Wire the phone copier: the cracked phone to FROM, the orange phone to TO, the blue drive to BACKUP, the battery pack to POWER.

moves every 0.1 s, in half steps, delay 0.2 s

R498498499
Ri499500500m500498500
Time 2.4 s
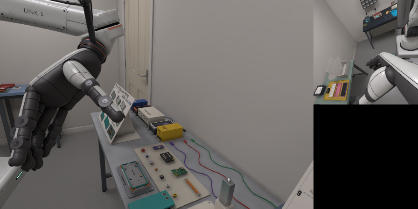C520 R463537314544555429411539475136t521485675i530648677m506649678r482650673l460647646e363485359

Ri497500500m500473498r500485502l500497502
Ri494500500m501437479r501441491l502469509
Ri493500499m502424446r502417458l509424494
Rm503447440r503432425l510415454
Rm502479458r502470436l506448436
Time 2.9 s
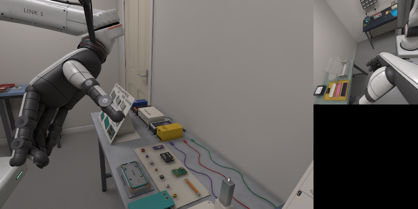C520 R463537314544555429411539475126t521485675i527648677m506615673r482624674l461637651e363485359

Rm501496484l501487452
Rm500498491r501500492l500500482
Rm500499494r501500497l501500497
Rl501500497 B501502501
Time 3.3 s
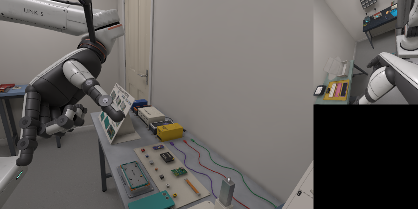C520 R463537314544555429411539475097t521484675i522643678m509562612r485557597l469554593e363485359

Rl501500497 B505507503
R499500502l501500497 B510515506
Rl501501498 B516522509
Rl500501499 B520529511
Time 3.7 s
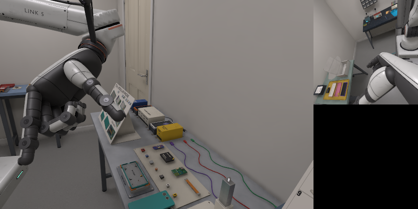C520 R464537315545555429411539475097t521484675i522643678m509561606r486557594l470554587e364485361

Rl500501499 B524534513
B528541516
B531546519
B533549520
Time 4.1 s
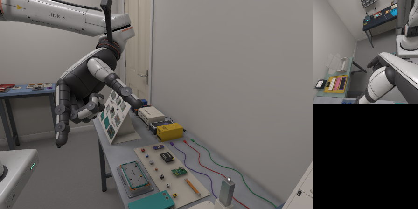C520 R471537333547555431412539472097t521484675i522643678m509561606r486557594l470555585e369485375

B536553521
B538555522
B539557523
B538557523
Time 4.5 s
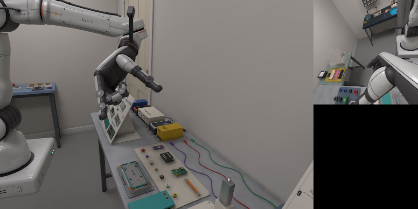C520 R482537365551555434414539466097t521484675i522643678m509561606r486557594l470555585e378485401

B538556523
B537555522
B536552521
B533549519
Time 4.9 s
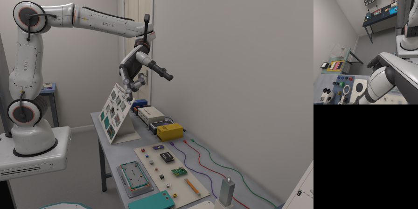C520 R493537405555555438417539460097t521484675i522643678m509561606r486557594l470555585e387485433

B531545518
B527540516
B524535514
B520528512
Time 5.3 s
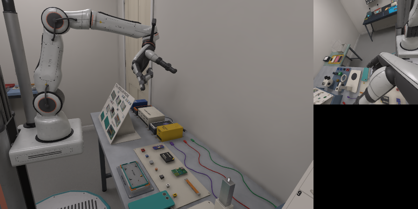C520 R500537439559555441419539456097t521484675i522643678m509561606r486557594l470555585e393485460

B515521509
B510514506
B505507503
hold
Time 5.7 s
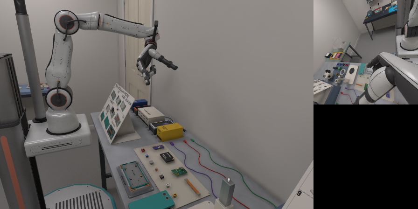C520 R503537460561555443421539453097t521484675i522643678m509561606r486557594l470555585e395485477

hold
hold
hold
R500504500i500501500
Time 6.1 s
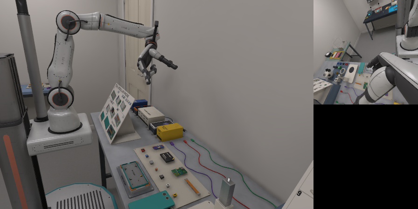C520 R504537462561555443421539452097t521484675i522643678m509561606r486557594l470555585e395485479

R506526505499500504500t500506501i500496500
R514554511497500510500t500511501i500490500
R520580516493498515500t500514501i500488500
R524590518493496515500t500513500i500489499
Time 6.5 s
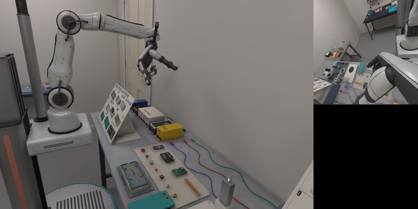C520 R504540462561556443421538452095t522486676i522642678m509561606r486557594l470555585e397485480

R520578516499492514500t500513500i500488500
R514558508506488515500t500513500i500488500
R507534501515482517500t500513500i500487499
R502518497521476519500t500511500i500488493
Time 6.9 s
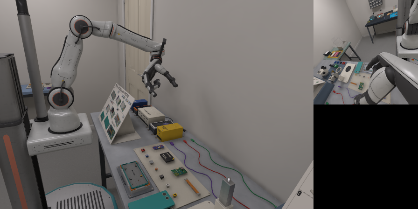C520 R509558466556560443418527449069t522504677i522626678m509561606r486557594l470555585e408489485

R501508496522474517500t500509497i500488485
R502508494522474517500t500509492i502488481
R502508494522474517500t501510484i502490487
R502510494522474517500i502490494
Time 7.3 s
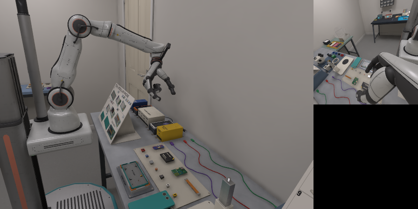C520 R511565467555573460424523439044t522519676i522607670m509561606r486557594l470555585e406488482

R504510495522474514500t500504491i501491499
R504512495520474513500t501507493i500494500
R504512495519472512500t501511495i500496500
R504514495520470510500t501510496
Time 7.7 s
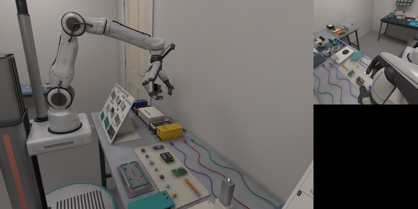C520 R512568468550585484434525429027t523529660i525594657m509561606r486557594l470555585e401486478

R502514494519470508500t501507499m500501500
R502516494518470506500
R504516495518470506500
R505516497519468505500t500502500
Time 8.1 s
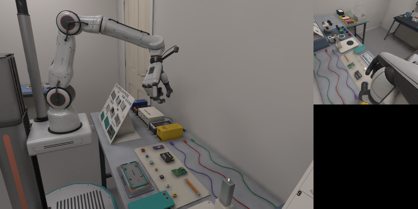C520 R513571468545589504447531421015t524540655i525591657m509561605r486557594l470555585e398485476

R505516497518468504500t500500499i500497499r500500499l500500499
R504516495518470504500t501505497i502491496m500500497r500501497l500501497
R505518497514468501500t500500499i500498499m500500501r499500500l500500499
R505520497514468498500t500500501i500502501m500500501l500500501
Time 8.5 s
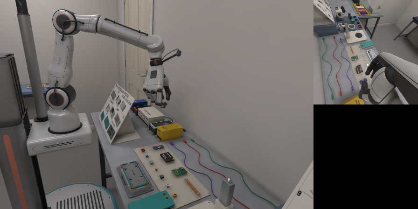C520 R514576469536588529467541415012t524543655i525590657m509562605r486557594l470555585e396485473

R504520498514468495500r500500502
R504520498513466493500
R506520499513466493500
R504520498512468494500
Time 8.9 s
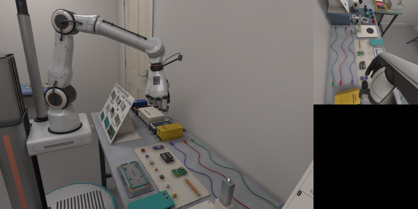C520 R515580470527584547489551415010t524544655i525589656m509562605r486557594l469555585e396485472

R506522499509468492500
R506522499509468489500
R504524501505468487500
R504522501502470484500
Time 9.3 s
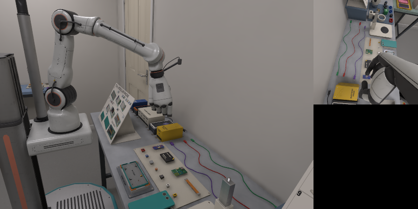C520 R516584470517578560514559420010t524544655i525589656m509562605r486557594l469556585e398485470

R505522504504470482500
R505524504504468482500
R505522507499470482500
R503524505496470482500
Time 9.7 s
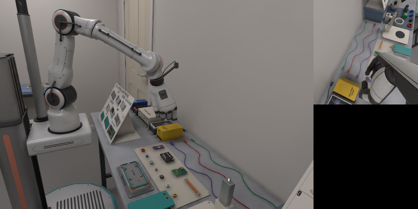C520 R517589471510574567539559429011t524544655i525589656m509562605r486557594l469556585e400485468

R503522505495472481500
R505522507492472481500
R504522508489472479500
R504522508487474477500
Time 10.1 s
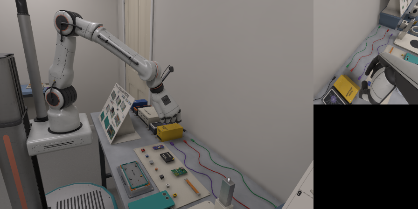C520 R519595472504574567562551440011t524544655i525589656m509562605r486557594l469556585e402486467

R503522510486476479500
R503522510485476480500
R503522510484476482500
R503522510481476482500
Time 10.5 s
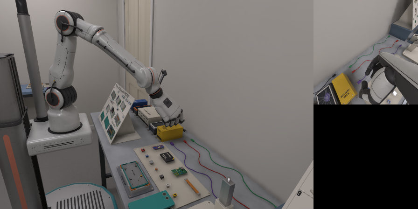C520 R520600473503580560581534452011t524544655i525589656m509562605r486557594l469556585e402486467

R504520511478476483500
R503520512477476484500
R503520510478478486500
R503518510480480487500
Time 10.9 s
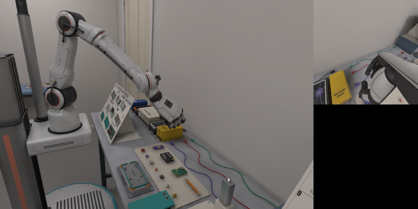C520 R521605474503588548592516465011t524544655i525589656m509562605r486557594l469556585e404487467

R501512506486486492500
hold
hold
hold
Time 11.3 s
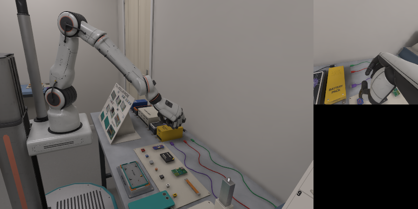C520 R522609475505594535597503477011t524544655i525589656m509562605r486557594l469556585e405487468

hold
hold
R497496500
hold
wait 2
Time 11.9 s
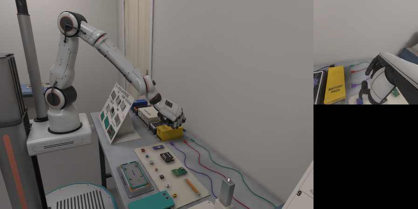C520 R522609475505593535597503477011t524544655i525589656m509562605r486557594l469556585e405487468

R502508504488490496500
R504518508478480493500
R503522512473478492500
R503520512473478492500
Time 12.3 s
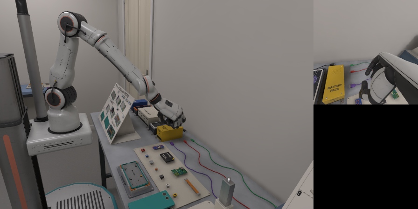C520 R522611476505595530598500483011t524544655i525589656m509562605r486557594l469556585e405487468

R503522512472476493500
R506530512474478495500
R513552515478480498500
R519572518483482505500
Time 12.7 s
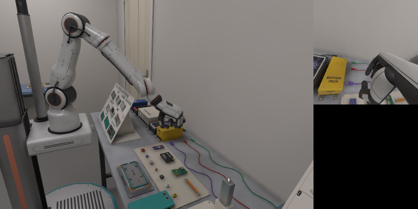C520 R524616477507599510600493501011t524544655i525589656m509562605r486557594l469556585e408488470

R518568516491490505500
R514548511498496503500
R508520506
hold
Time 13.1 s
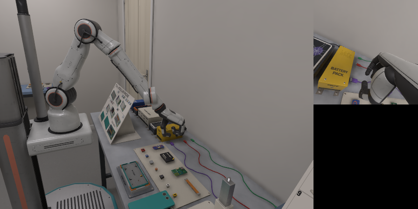C520 R527631480503600500599497512011t524544655i525589657m509562605r486557594l469556585e420493471

hold
hold
hold
hold
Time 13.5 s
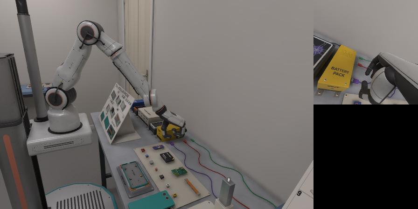C520 R528633481503600500599497513011t524544655i525589657m509562605r486557594l469556585e423495471

R499506502500492500500
R498512503501486498500
R496516505501484498500
R496516505501484498500
R499516504501484498500
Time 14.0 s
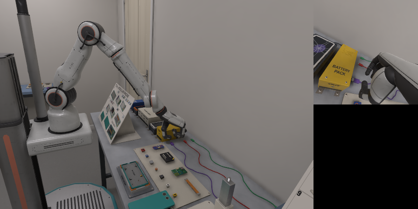C520 R528634481503600501598497518011t524544655i525589657m509562605r486557594l469556585e424496471

R498516503503484500500
R498518503502484501500
R498520503500488500500
R498522503501492498500
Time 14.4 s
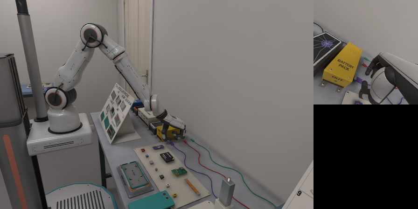C520 R528638482504600502595496530011t524544655i525589657m509562605r486557594l469556585e428498469

R497522500
R498524499
R498522499
R498514499
